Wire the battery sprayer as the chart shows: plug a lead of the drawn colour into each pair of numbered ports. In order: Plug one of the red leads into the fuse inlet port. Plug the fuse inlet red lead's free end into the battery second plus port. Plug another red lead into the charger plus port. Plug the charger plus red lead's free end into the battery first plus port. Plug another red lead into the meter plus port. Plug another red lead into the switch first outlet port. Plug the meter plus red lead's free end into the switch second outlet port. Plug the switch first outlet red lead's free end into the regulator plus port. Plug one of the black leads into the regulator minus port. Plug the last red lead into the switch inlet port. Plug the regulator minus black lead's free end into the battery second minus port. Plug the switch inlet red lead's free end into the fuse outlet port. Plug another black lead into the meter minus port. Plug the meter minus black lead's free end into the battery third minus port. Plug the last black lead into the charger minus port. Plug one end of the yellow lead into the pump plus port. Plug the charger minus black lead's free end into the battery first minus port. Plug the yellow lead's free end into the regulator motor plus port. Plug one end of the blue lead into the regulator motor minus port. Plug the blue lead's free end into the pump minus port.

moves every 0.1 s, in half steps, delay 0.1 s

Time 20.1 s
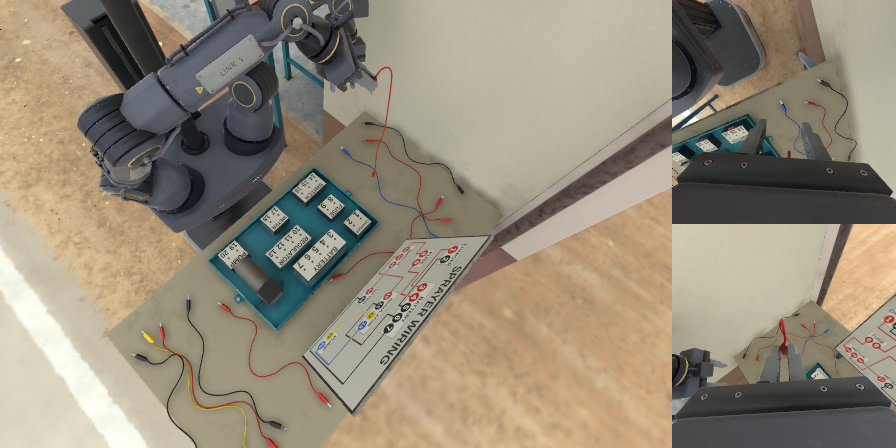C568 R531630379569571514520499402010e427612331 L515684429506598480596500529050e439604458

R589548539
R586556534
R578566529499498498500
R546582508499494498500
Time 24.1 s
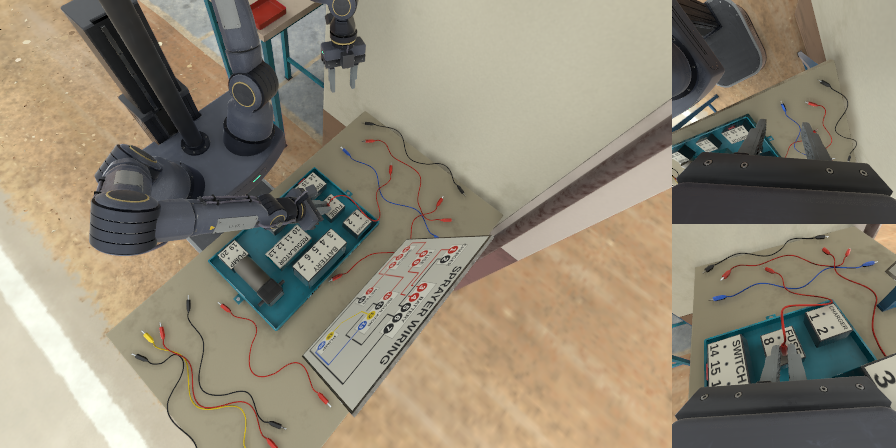C568 R506722350562568539553500415010e421627299 L515684428506598480596500529050e439604458

R498522501e524490530
R498526501e523496524
Re517500513
hold
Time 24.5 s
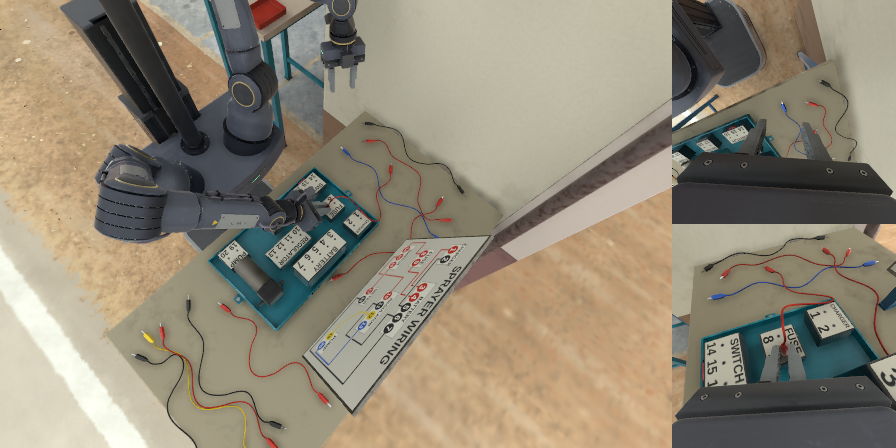C568 R506723351564566539553500415010e424625303 L515684429506598480596500529050e439604458

hold
hold
R498508501
R498498501
R497496499
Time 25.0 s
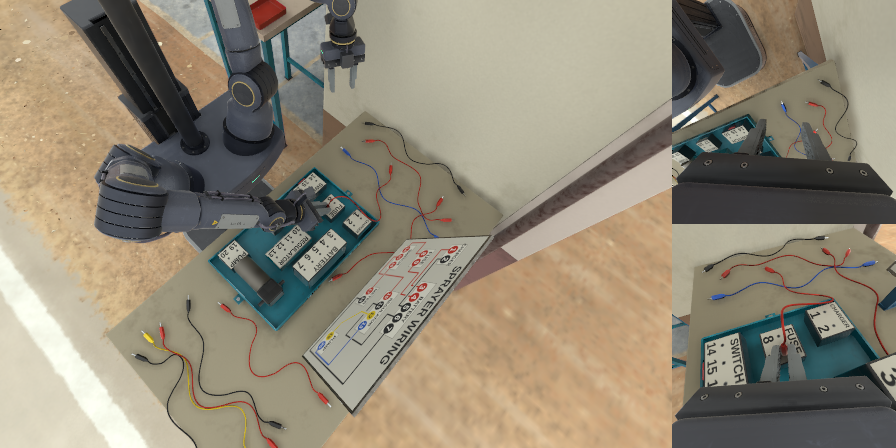C568 R506723351563567539553500415010e423626302 L515684429505598480596501529050e439604458

hold
hold
hold
R497496499500500500510 L497498499499500498476
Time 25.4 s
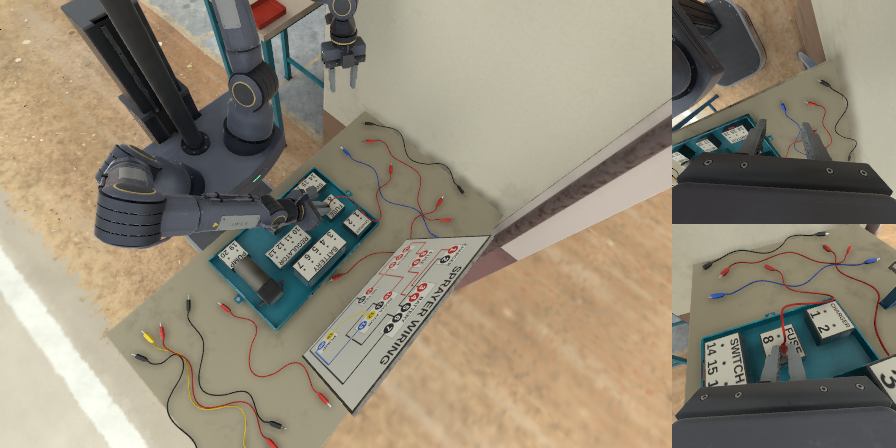C568 R506723351562568539553500415010e423626300 L515684429506598480596500529050e439604458

R497496499500500500507
hold
hold
L497500502
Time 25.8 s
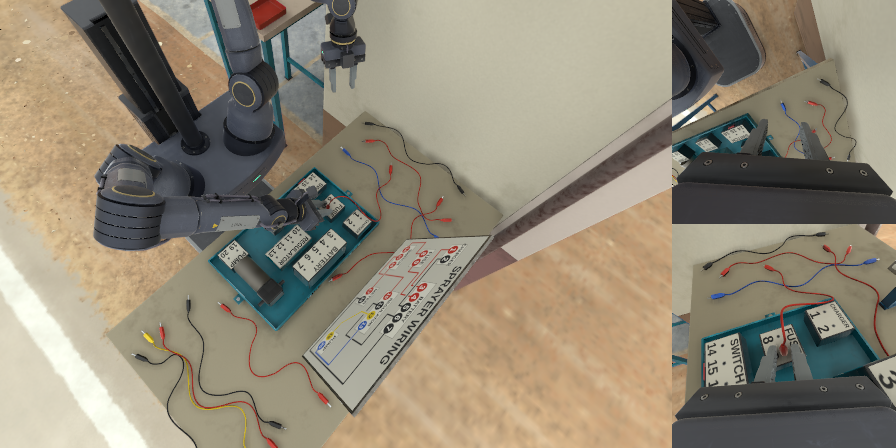C568 R506723350562568539553500415020e422627300 L515684428506598480596500529031e439604458

R498500501
R497498502 L499500498503500501500
R492484498 L504508486507504501500
R487466493e458520455 L509520474513508502500
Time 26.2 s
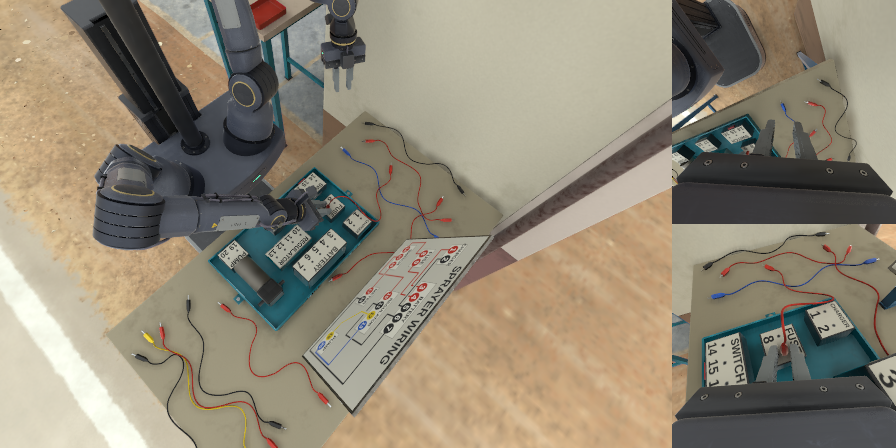C568 R505722350562568539553500415017e421627298 L516685427505598482596500528026e440603457

R481452488498506504500e447510459 L511530459521512504500
R479444487494512510500e449488483 L516538447526518506500
R479442487491520517500e459464512 L520542443531520506500
R477446488488524520500e468454529 L520544443532520505500
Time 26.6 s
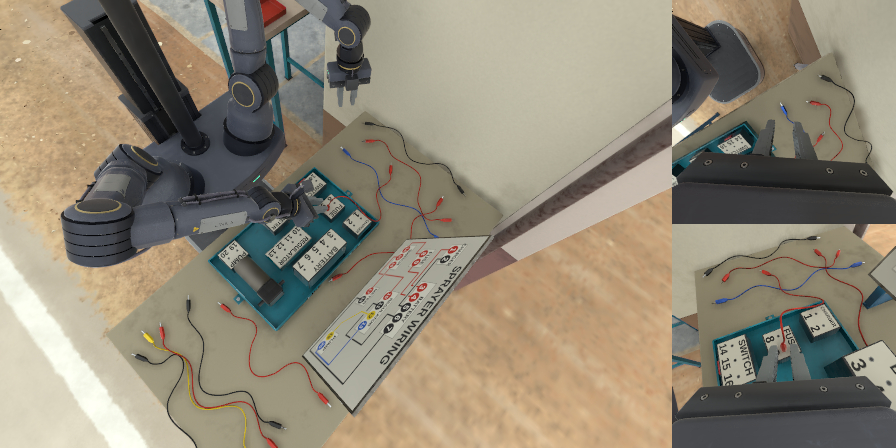C568 R502711347560574531545500411017e411625294 L519693417500600500599500517026e457601452

R473456481489526522500 L520544443534520504500
R468466472490528524509 L520542443533522502500
R464480465493528525500 L520542443532522500500
R461490460493526525500 L519542444531520498500
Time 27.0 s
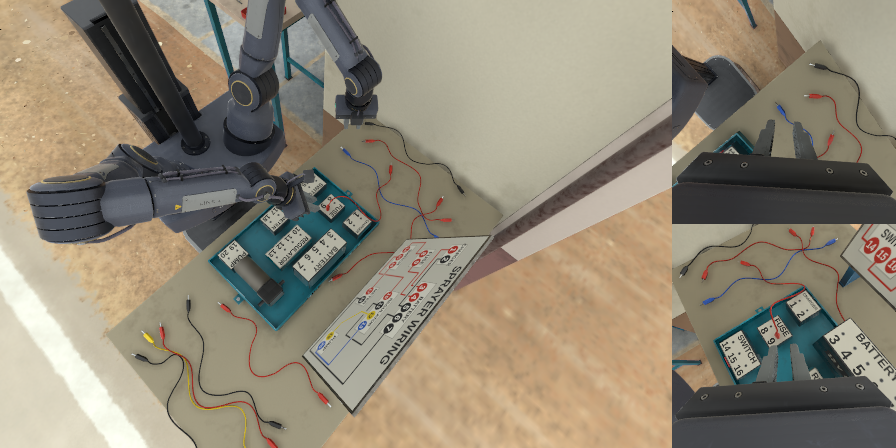C568 R495703342551585514527500404017e405617300 L524702405500597525600500501026e481603440

R459498456494526526500 L519544444531520498500
R459502456496528525500 L520540445530518497500
R459502456497528527500 L516532454524514498500
R460500458499528526500 L510522469513510499500
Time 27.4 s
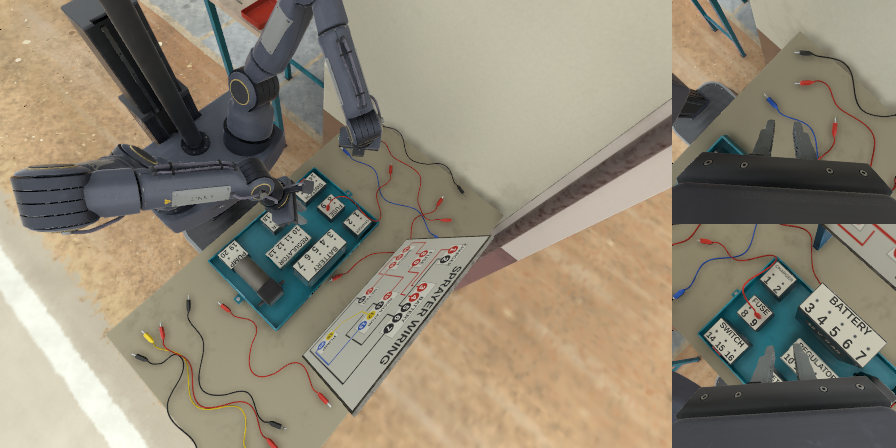C568 R487704332536593503507500400026e402614303 L528711393505589545599500489026e497609422

R460500458499528526500 L504512486
R460500458500526525500
R460500458503526526500 L498498501499500498500
R460502458503528526500
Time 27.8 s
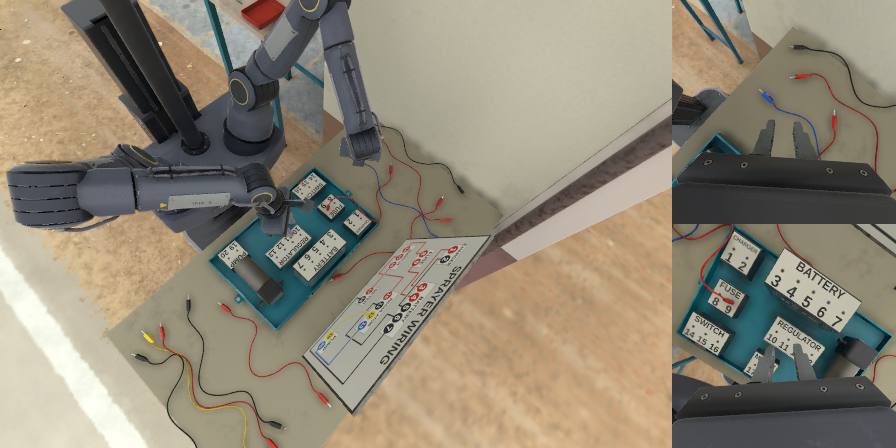C568 R479704323518598498487500401026e401614303 L529712392507588546599500486026e499611419

R460502458506528527500e502512487
R461502460506526527500e503514485
R461502455508526526500e503512485
R461500455507528524500e501510486
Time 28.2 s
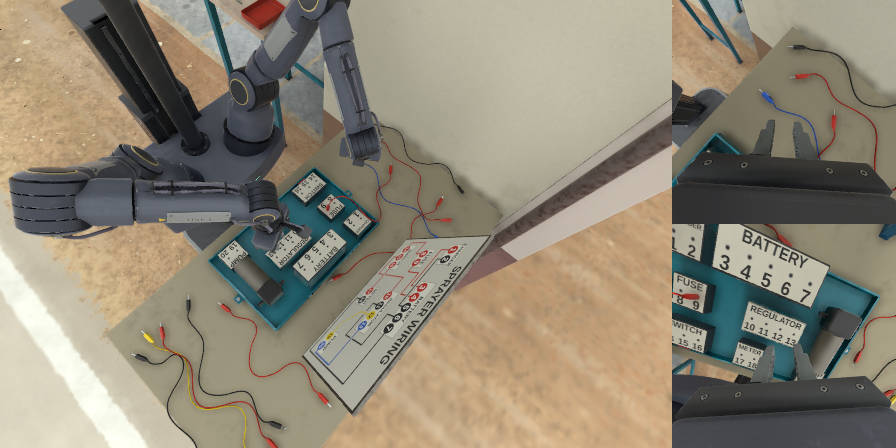C568 R471704314498600501467501405026e401616301 L529712391507588546599499486026e499611420

R460500458508528523500
R460502458511526524500
R460502458513526523500
R462502457513526523500
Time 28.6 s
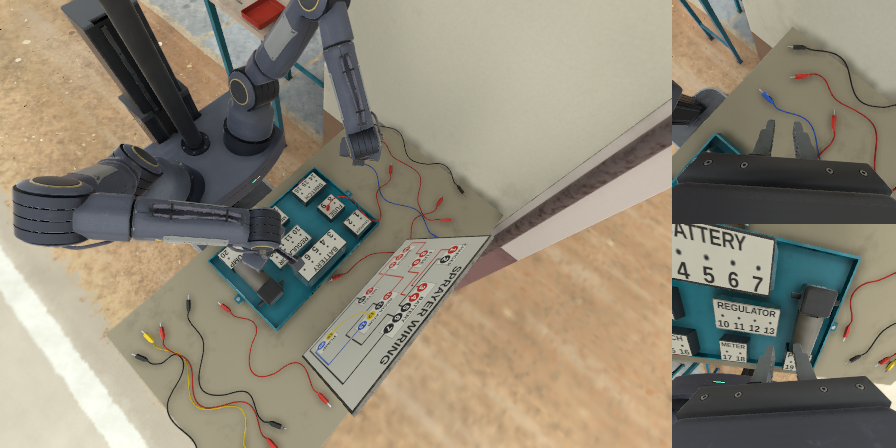C568 R463705305482598511449501414026e400618297 L529712391507588546599499486026e499611420

R467502466510520517500
R473500472506514510500
R485498486502506503500
R493498495501502502500
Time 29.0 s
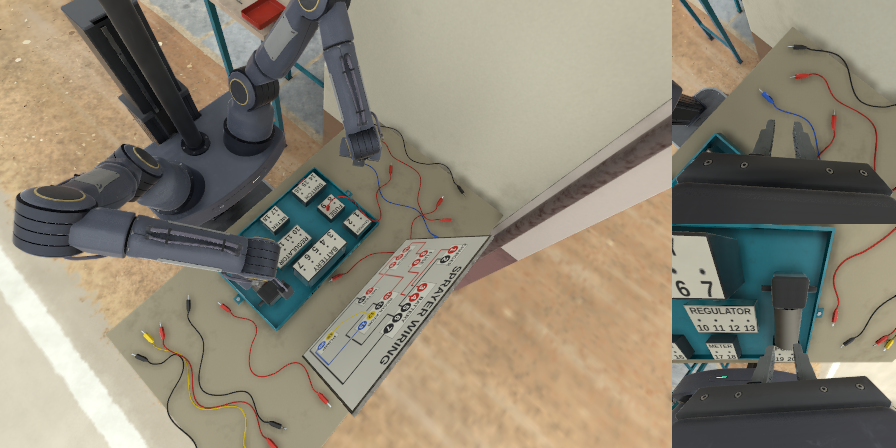C568 R458705299476595519440500420026e399620295 L529712391507588546599499486026e499611420

R498500501
hold
L501500502502500499500
L514506501506500499500
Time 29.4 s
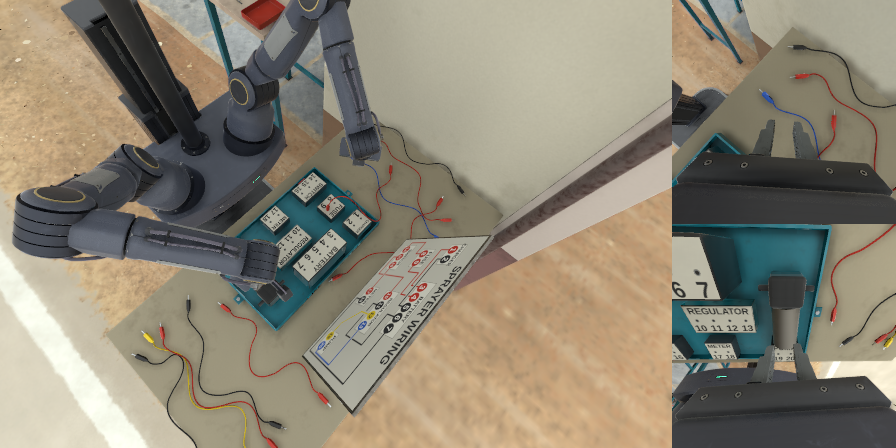C568 R458705299475595519440500420026e400620295 L529712392507588547599499486026e499611419

L532514500512500500500
L553524500522500499500
L568530498532500496500
L579534497536500495500
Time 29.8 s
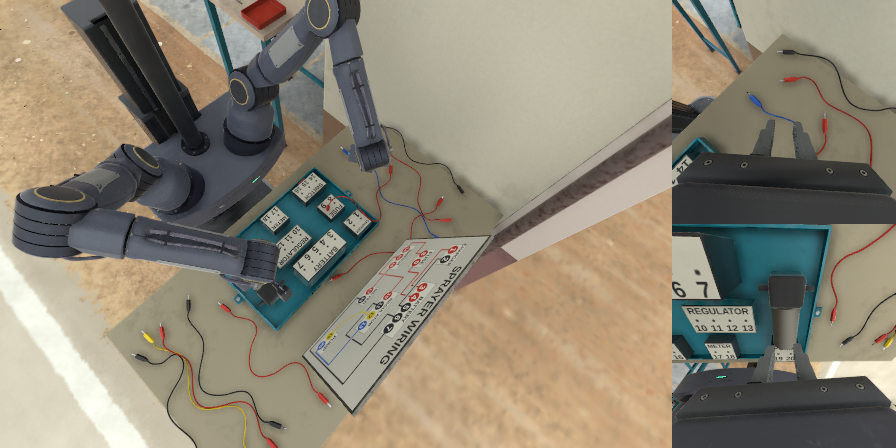C568 R458705299475595519440500420026e400620295 L540717391508580560599500486026e507619409

L580534499536500494500
L576538501537500493500
L568540503536500494500
L544540505523500496500
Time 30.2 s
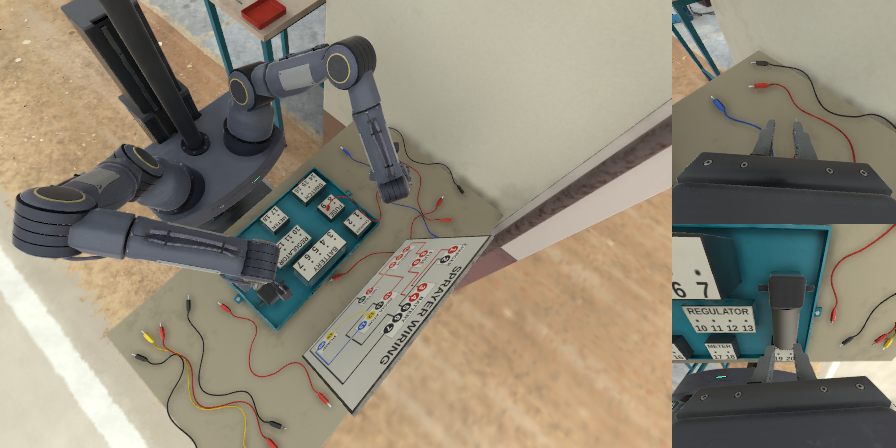C568 R458705299475595519440500420026e400620295 L556725391510561579599501487026e516637392

L523536508512502498500
L507522508
hold
L498498501
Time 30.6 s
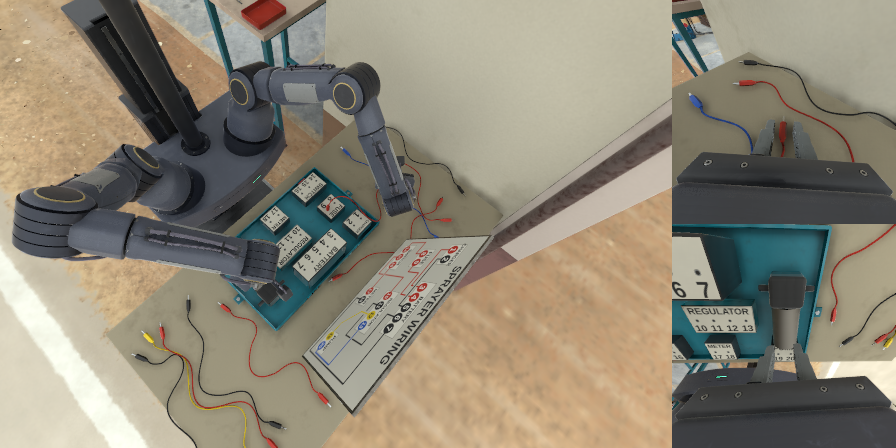C568 R458705299475595519440500420026e400620295 L559730392511556582599500487026e518643389

hold
L498500501
L499506503499498498500
L500514504
L499516503
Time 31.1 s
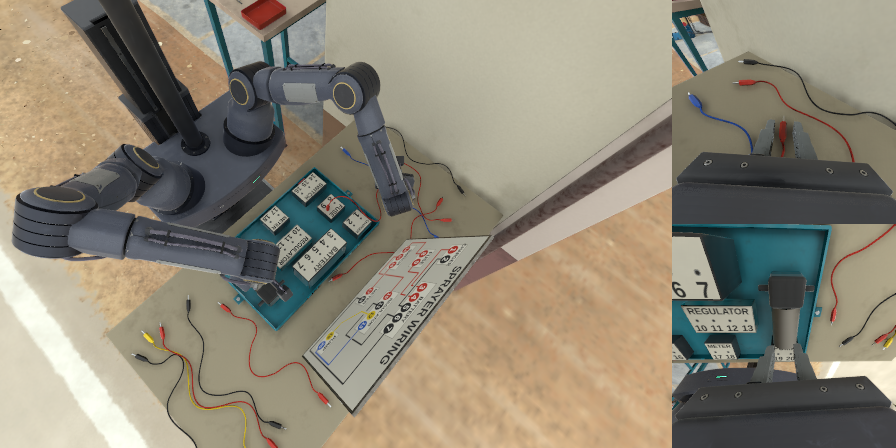C568 R458705299475595519440500420026e400620295 L559731392511557582599500487026e519643389

L499512503
hold
L498500501
L498498501500500500474
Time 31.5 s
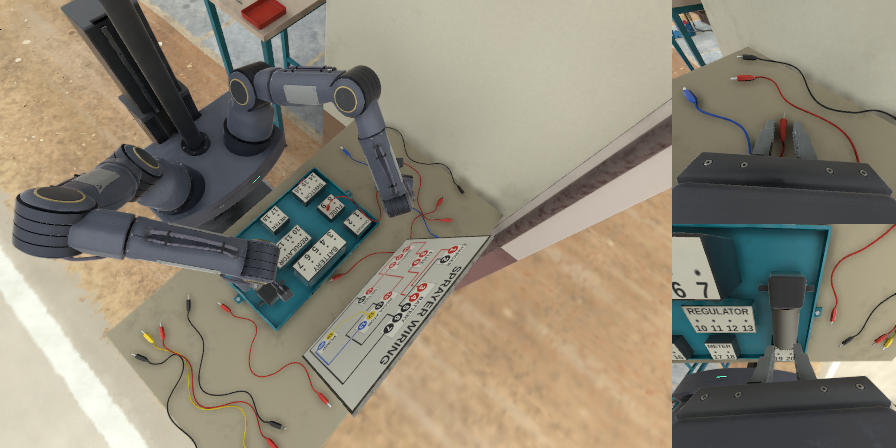C568 R458705299475595519440500420026e400620295 L559734393511557582599500487026e519644388

hold
hold
hold
hold
hold
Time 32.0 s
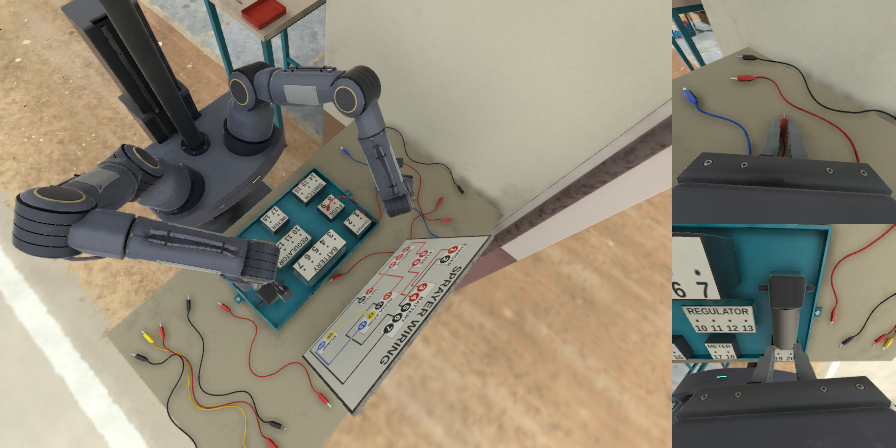C568 R458705299475595519440500420026e400620295 L559733393511557582599500487010e519644388

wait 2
L497482495498500501500
L494464490494502501500e494476515
L486450476483506503500
L478448464472510504500
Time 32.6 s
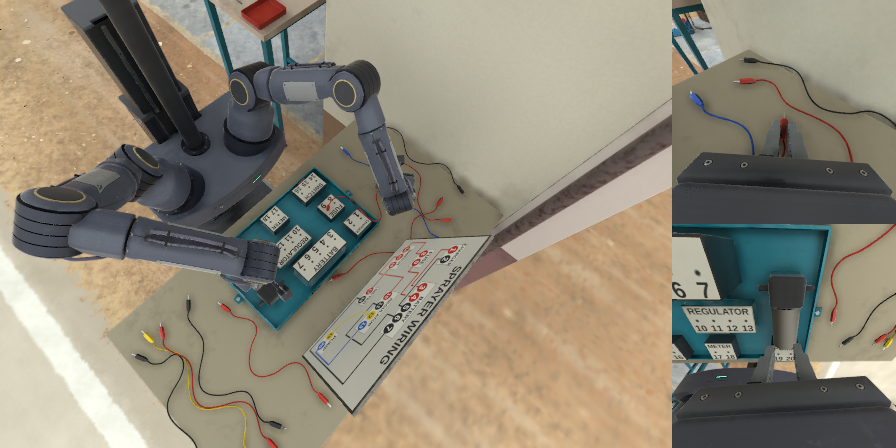C568 R458705299475595519440500420026e400620295 L558727390511561578599500485010e517639392

L465454451466514505500
L457464444465514508500
L455468440465514508500
L456470438466514510500
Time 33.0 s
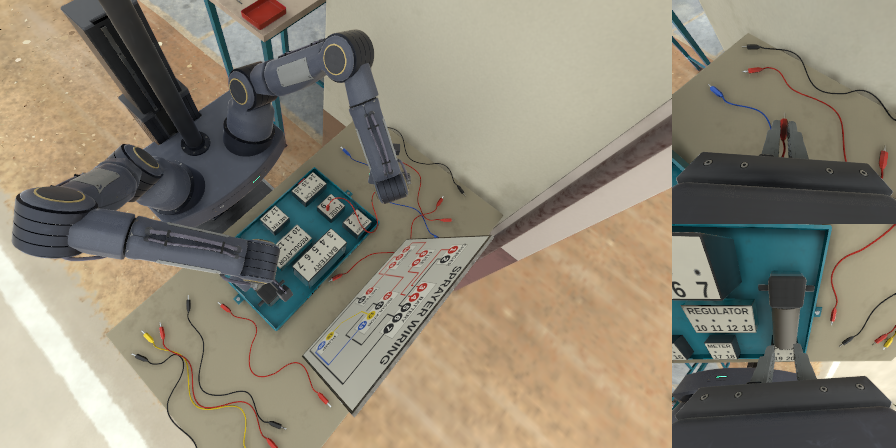C568 R458705299475595519440500420026e400620295 L550719378515579559597500475010e511626400

L456472438466514510500
L454472439465514511500
L455472440466514512500
L454472439467514514500
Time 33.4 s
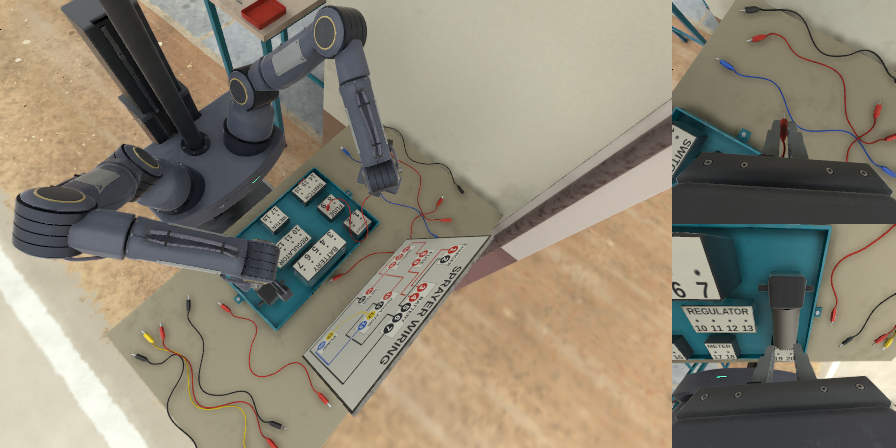C568 R458705299475595519440500420026e400620295 L541713365514592536594500465010e507619406

L454472439467514514500
L457472439467514514500
L457472439468514516500
L454472439466514517500
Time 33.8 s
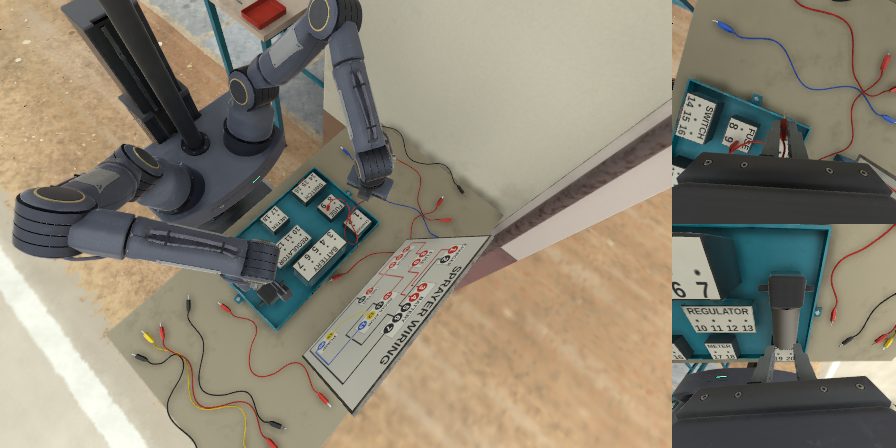C568 R458705299475595519440500420026e400620295 L532708352506599513590500456010e505616412

L454472439466514517500e507502524
L456474442469514518500
L456474438470516519500
L454472439470516519500
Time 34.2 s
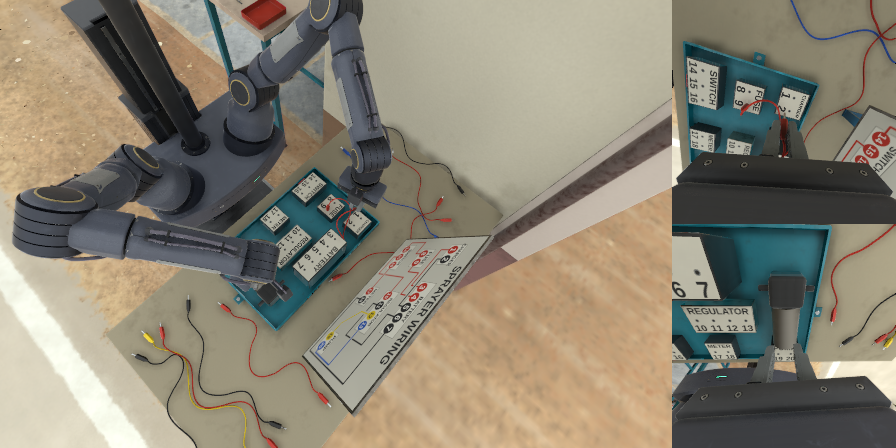C568 R458705299475595519440500420026e400620295 L522702339493599489584500446010e506617416

L454472439470514519500
L454470439469514522500
L457474440472514523500
L455478440472514523500
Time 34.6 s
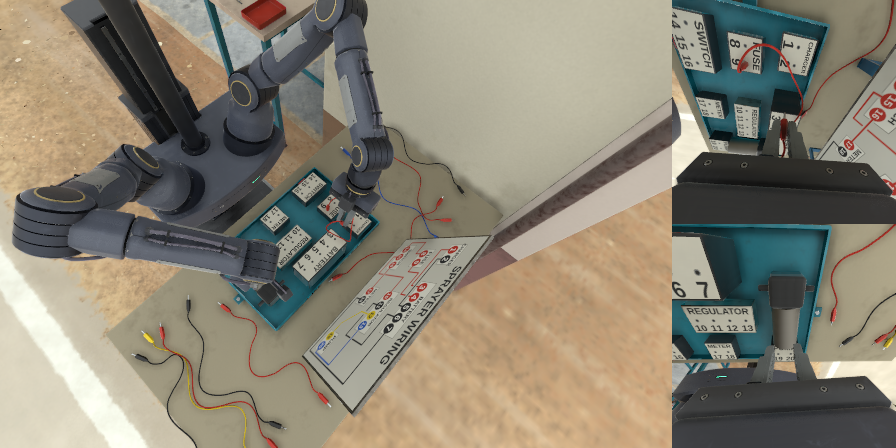C568 R458705299475595519440500420026e400620295 L513696326476592470578500437010e510620416

L462498448477512520500
L468520460481508515500
L483536478489504509500
L491536492
